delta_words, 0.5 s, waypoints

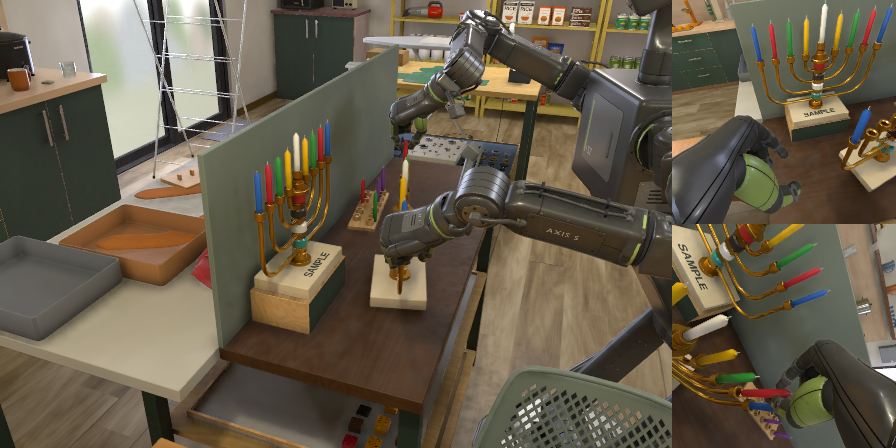R 158 419 1239, 3 91 41, -100 1 7, 1, tips 15 35 124, 16 57 125, 7 45 63, -11 43 56, -22 42 51. L 120 470 832, 12 86 49, 97 0 -23, 20, tips 15 -23 124, 15 -71 126, 7 -43 74, -10 -40 66, -22 -39 60. Base. Camera 1542, 0 45 89, 100 0 0

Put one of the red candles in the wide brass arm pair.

R left 1 down 12 away 1 tipnear 1 tipleft 1 close 1t501510497i502490496m500500500r500500500l501499501 L right 0 close 1t500500500i500500499m500500500r500500500l500500500 B500500500
